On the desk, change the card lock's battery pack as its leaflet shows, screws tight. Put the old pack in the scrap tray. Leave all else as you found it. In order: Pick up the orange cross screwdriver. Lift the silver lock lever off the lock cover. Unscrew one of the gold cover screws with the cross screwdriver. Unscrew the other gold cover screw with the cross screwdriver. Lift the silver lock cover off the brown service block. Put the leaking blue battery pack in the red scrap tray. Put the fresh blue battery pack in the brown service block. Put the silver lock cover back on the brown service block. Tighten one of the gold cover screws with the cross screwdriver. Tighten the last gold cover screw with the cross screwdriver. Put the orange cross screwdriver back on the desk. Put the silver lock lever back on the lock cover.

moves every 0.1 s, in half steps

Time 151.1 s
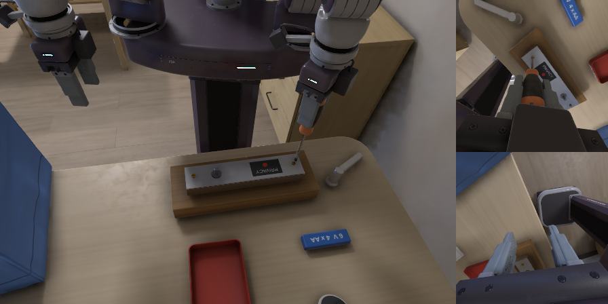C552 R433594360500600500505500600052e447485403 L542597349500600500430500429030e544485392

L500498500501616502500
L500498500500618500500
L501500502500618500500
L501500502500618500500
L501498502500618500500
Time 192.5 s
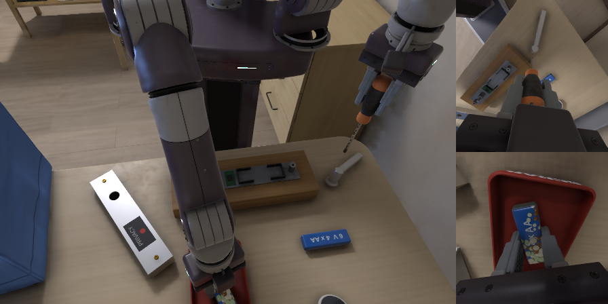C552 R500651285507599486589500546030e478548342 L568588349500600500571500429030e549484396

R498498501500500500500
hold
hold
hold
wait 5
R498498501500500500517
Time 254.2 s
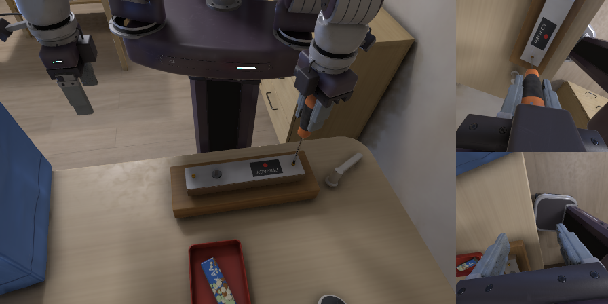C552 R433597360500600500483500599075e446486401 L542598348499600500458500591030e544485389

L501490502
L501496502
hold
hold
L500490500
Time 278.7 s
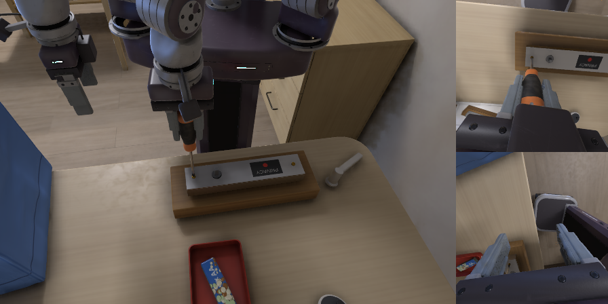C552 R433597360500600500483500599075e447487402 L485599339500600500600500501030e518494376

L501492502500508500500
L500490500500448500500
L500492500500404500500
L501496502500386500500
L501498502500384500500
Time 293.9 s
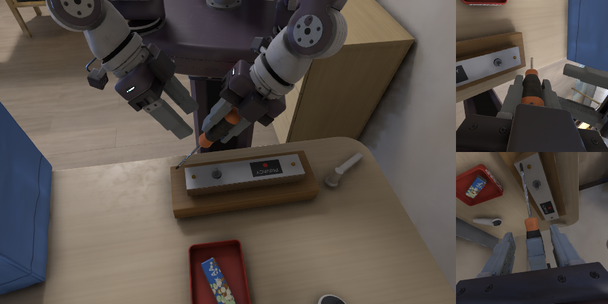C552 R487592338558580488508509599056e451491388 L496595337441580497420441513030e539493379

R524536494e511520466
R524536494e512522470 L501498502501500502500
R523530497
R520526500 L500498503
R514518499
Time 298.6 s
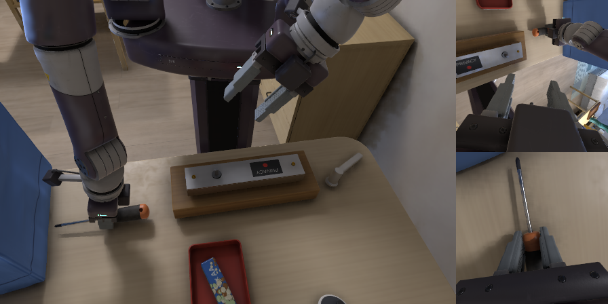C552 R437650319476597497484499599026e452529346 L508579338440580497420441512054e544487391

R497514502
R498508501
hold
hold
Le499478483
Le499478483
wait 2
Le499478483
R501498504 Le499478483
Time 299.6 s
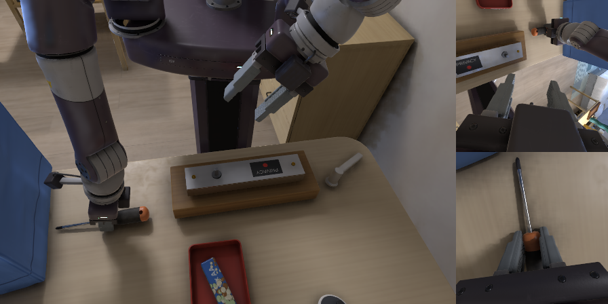C552 R437652319476597496484500599026e451531346 L508579338440580497420441512054e544487391

Le499478483
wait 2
R501500502
R501502502
hold
R500500503
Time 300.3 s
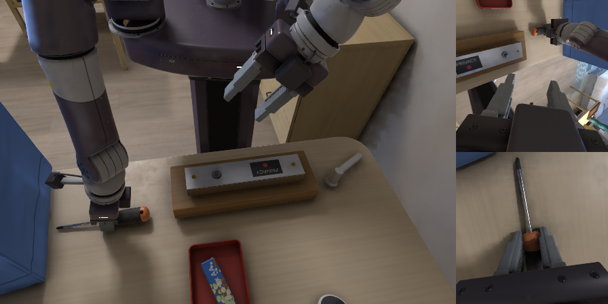C552 R437652319476597496484500599026e451532346 L508579338440580497420441512054e544487391

hold
hold
R500500503500500500517 L508504504504492499500
Re501502502 L518512507509484498500e503494490
R501492502 L532526508516470495500
R504482502 L546538510524458492500
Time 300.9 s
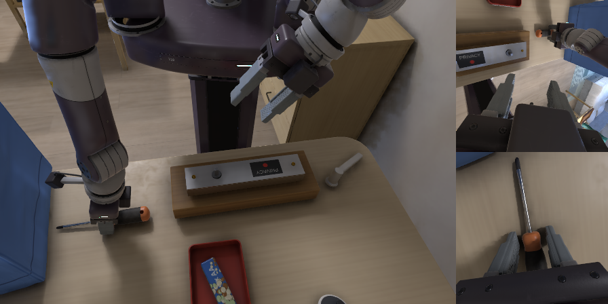C552 R437652319476597496484500599043e451531346 L512582338442581495419442498054e545486389

R508466504 L557548514529448492500
R512452509 L563552517531442491500
R515440519500504497500 L566554517533440490500
R516432531501508492500 L566554517531438491500
R516430543502512486500 L565554515528438491500
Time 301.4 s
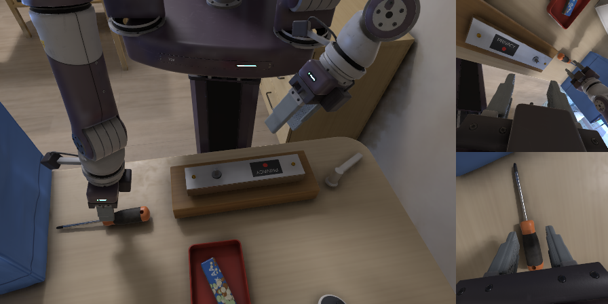C552 R440639323478598497487500599043e453518351 L529596341451587492431456442054e549488383

R517430555502516483500 L565556515528436491500
R518430562502520483500 L566556517528436491500
R519430567502520480500 L566554517525434490500
R518438562502518480500 L565554515523434490500
R513448553502516483500 L566554517521434491500
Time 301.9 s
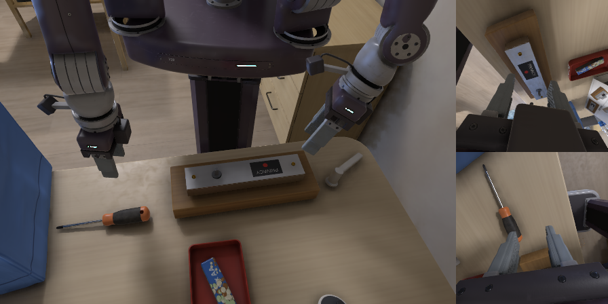C552 R445621338494600499503501600043e450499365 L546611345462592488477478405054e558494375

R509462538503510488500 L568554516521432491500
R507476525504506492500 L565554515519432492500
R503488513502504496500 L565554515518432494500
L565554515516432495500
L561550513514438495500
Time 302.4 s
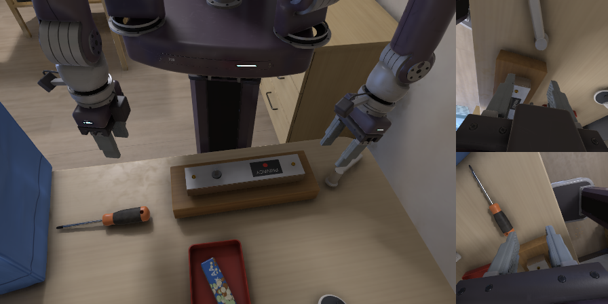C552 R447615344500600500509500600043e448494372 L564626348474595485537496407054e571504369

L553542512511446494500
L537528509508460494500
L523516507505474496500
L511508504
hold
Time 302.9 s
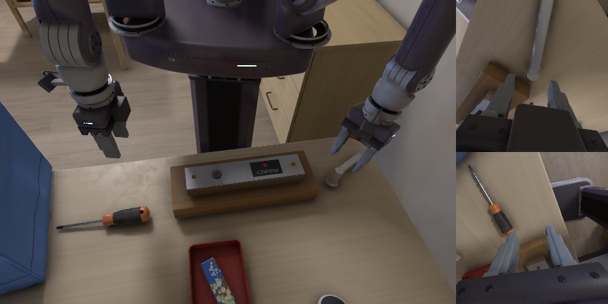C552 R447615344500600500509500600043e448494371 L573634350481597485564501424054e577510368

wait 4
R498498501
hold
hold
R497500502e501508514 L498504501
Re500506513 L497514500
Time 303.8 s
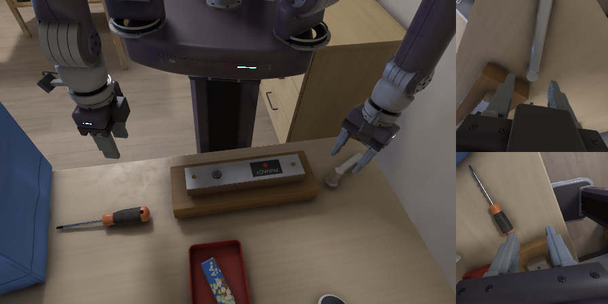C552 R446615343500600500509500600043e448494372 L573635350481597485564500423054e576511369

L494524499500498500500
L492530496
L492536496
L494538495
L494534495
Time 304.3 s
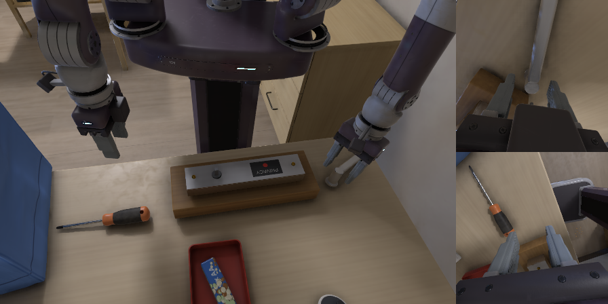C552 R446615343500600500509500600043e448495373 L572645348481597485565501424054e576519366

L493526498
R500498503 L496516501499500498500
L497510500
hold
hold
L500498503
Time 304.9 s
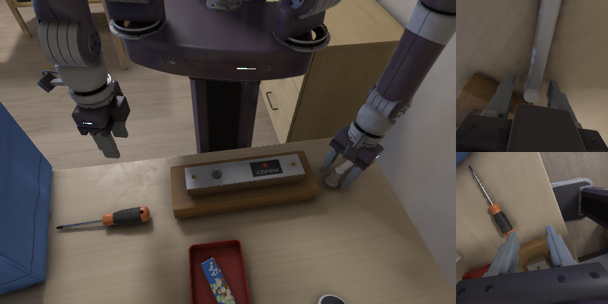C552 R446615344500600500509500600043e448494373 L571648347482597484565500424054e575524365

L500500503500500500460
L500498503500500500460
L498498501500500500460
L498498501500500500490
L498498501500500500490
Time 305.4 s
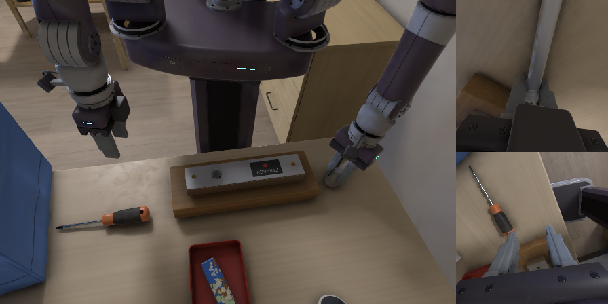C552 R446615344500600500509500600043e448494373 L571649348482597485565500424023e575524365

L500498503500500500490
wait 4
L498490501
L498480501
L501462502
L500444503
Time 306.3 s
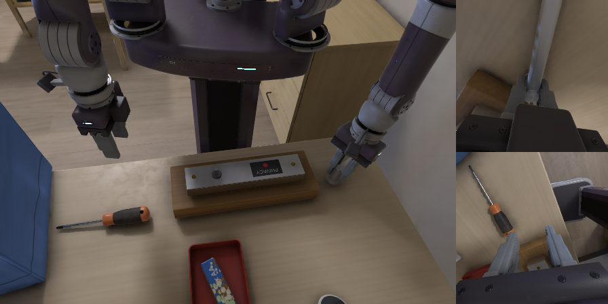C552 R447615343500600500509500600043e448494373 L571644348482597484565500424022e575520366

L497428502
L490422500499502498500
L474430500500506497500
L455442497502510496500
L431456496504514495500
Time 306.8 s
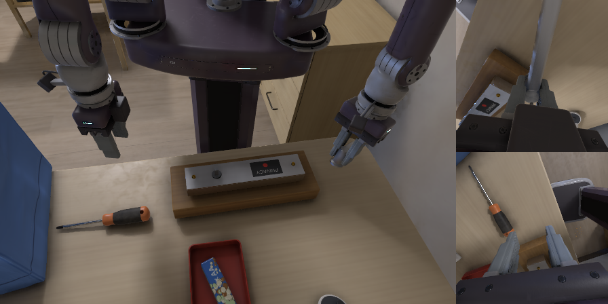C552 R447615344500600500509500600043e448494373 L566626347484598485562499422022e567503369

L412466495504518492500
L404472494503522490500
L401476493504522492500
L398480493504522492500
L403482492502520493500
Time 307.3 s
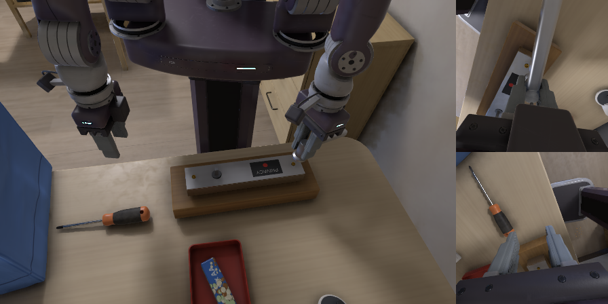C552 R446615344500600500509500600043e448494373 L540619345490599492547497412022e546495366

L418486493502516496500
L437490493503514498500
Re500500500 L447494493502512499500e459498499
L444492493502512499500e464502513
L426488496503514498500e453504521
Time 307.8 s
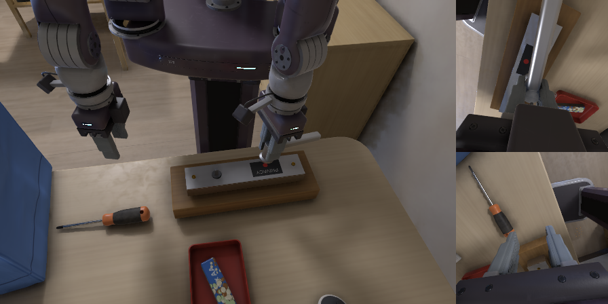C552 R446615343500600500509500600043e448495373 L523618343493600495535498406022e532493363

L408484493502518493500
L407490491504520492500
L411496490505518494500
L431506493505514496500
L453516498503510498500
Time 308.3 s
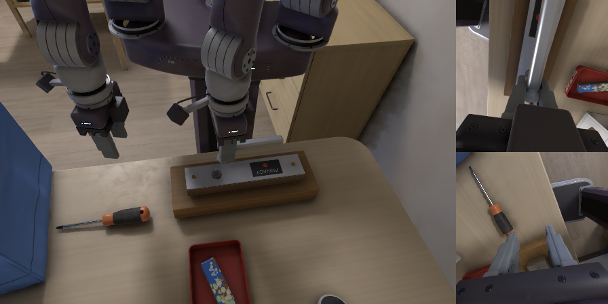C552 R446615343500600500509500600043e448494373 L501617341500600500520500402022e517496365

L477520503
L492518503
L500510500
hold
hold
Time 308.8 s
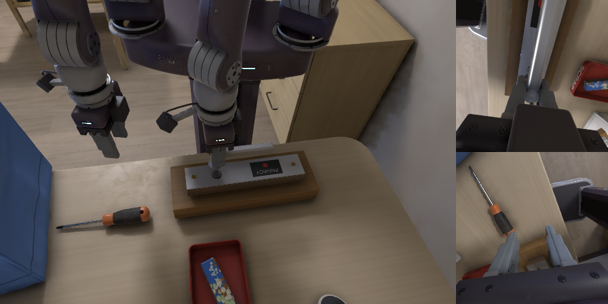C552 R446615344500600500509500600043e448494373 L497621341500600500518500402022e513499363

hold
L502502503
L502510503
L504516502
L504520502
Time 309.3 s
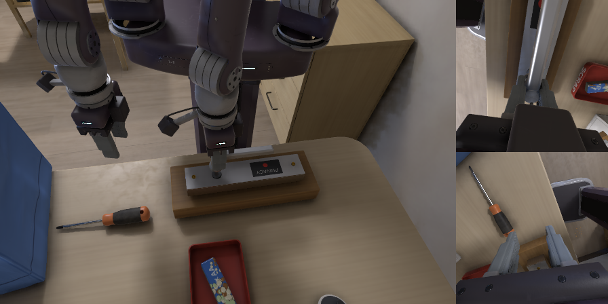C552 R446615344500600500509500600043e448494373 L498624341500600500518500402022e513501361

L502518503
L501514502
L501508502
L501506502
hold
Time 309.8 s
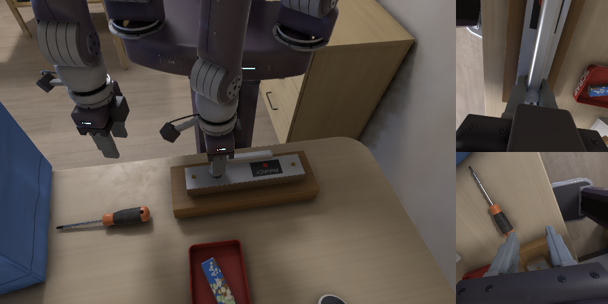C552 R446615344500600500509500600043e448494373 L498627341500600500518500402022e511504359

hold
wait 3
L505496504
hold
hold
hold
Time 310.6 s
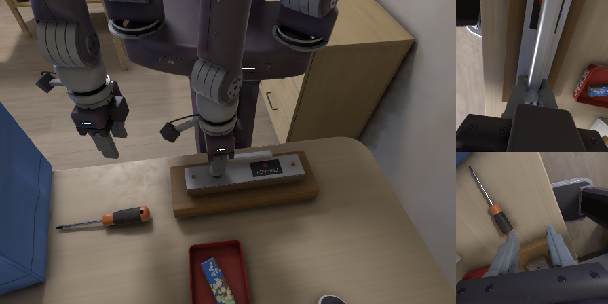C552 R446615343500600500509500600043e448494373 L498627341500600500518500402022e511504359

L505504504
L504512505
L502516503
L502516503
L504514505
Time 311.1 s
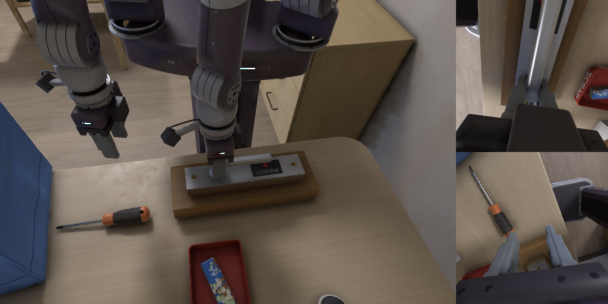C552 R446615343500600500509500600043e448494373 L498630341500600500518500402022e510506357

L504512505
L505514504
L505516504
hold
hold
L506514505
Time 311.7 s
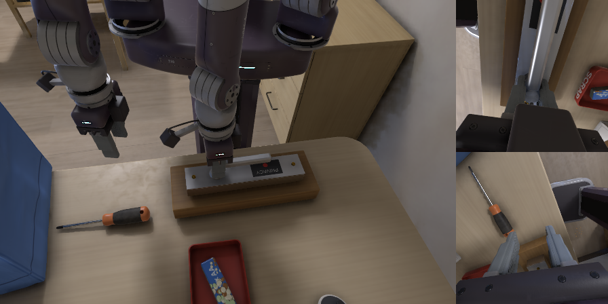C552 R446615344500600500509500600043e448495373 L498630341501600500518500402022e509507357

L506510505
L506506505
L506500505
L505496504
L505494504
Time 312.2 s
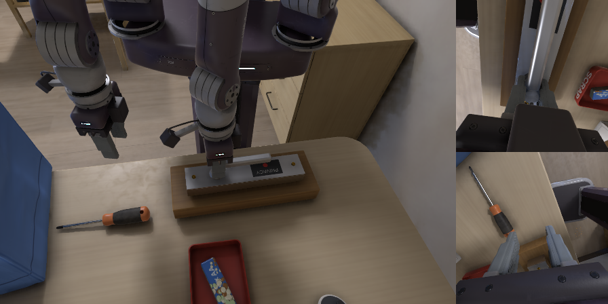C552 R446615343500600500509500600043e448495373 L498630341501600500518500402022e509507357

hold
L505492504
hold
hold
L502498503500500500500
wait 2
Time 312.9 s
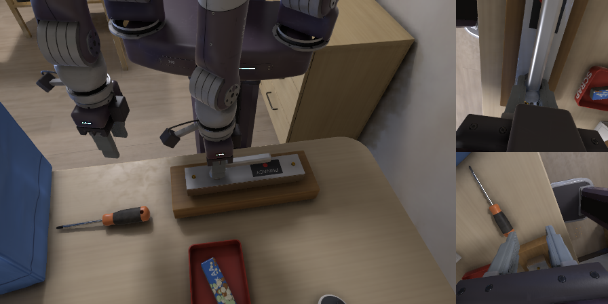C552 R446615344500600500509500600043e448494373 L498630341501600500518500402022e509507357

hold
L501498502
hold
hold
hold
L501498502500500500517
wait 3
L501498502
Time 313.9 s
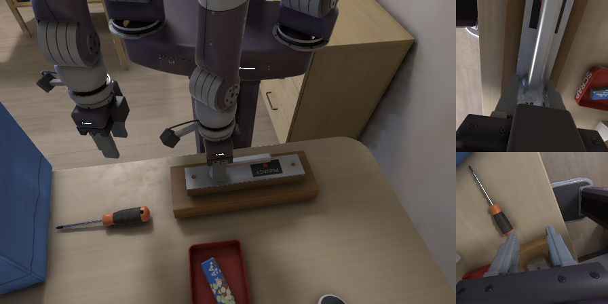C552 R446615344500600500509500600043e448494373 L498630341501600500518500402039e509507357

L502488503
L504476505
L504464505
L502452503500500500531
L500438500
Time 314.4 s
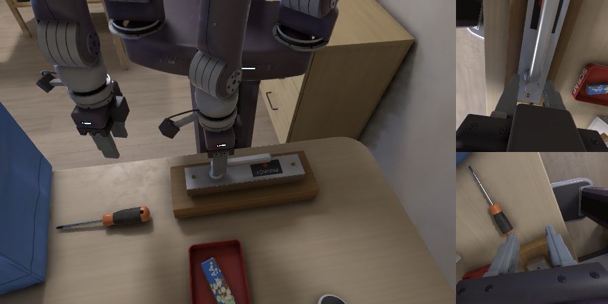C552 R446615344500600500509500600043e448494373 L498623341500600500518500402045e512501362

L500428500
L501420502
L501418502
L500424500
L500434500
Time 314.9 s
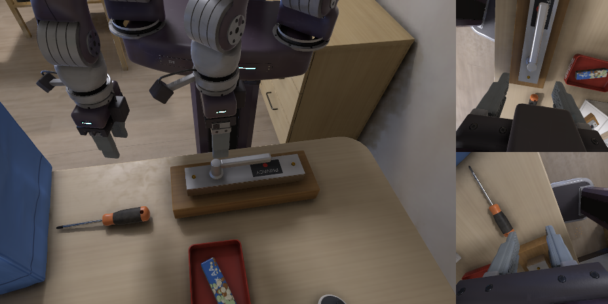C552 R446615344500600500509500600043e448494373 L498603341500600500518500402070e522489374

L500452500
L501470502
L501486502
hold
hold
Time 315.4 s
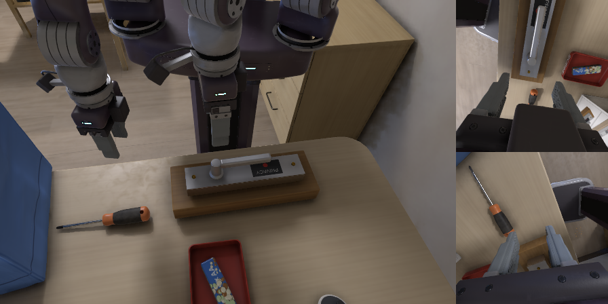C552 R446615343500600500509500600043e448494373 L498595341500600500518500402070e525487378

hold
hold
hold
hold
hold
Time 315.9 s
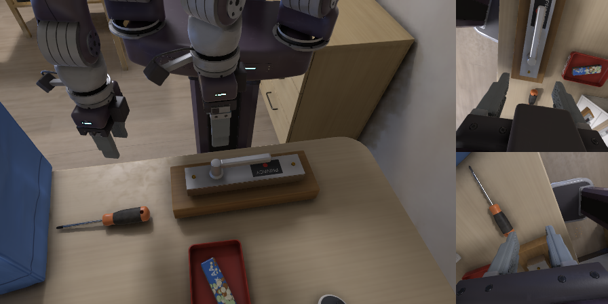C552 R446615343500600500509500600043e448494373 L498595341500600500518500402070e525487378

hold
hold
hold
hold
hold
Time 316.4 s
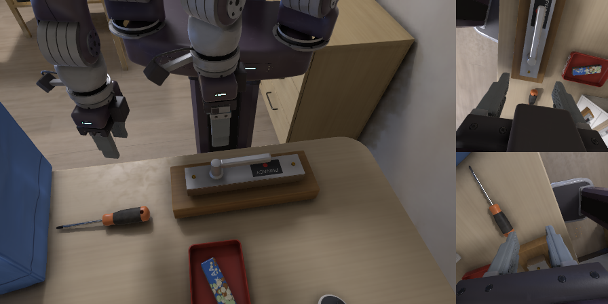C552 R446615343500600500509500600043e448494373 L498595341500600500518500402070e525487378

done
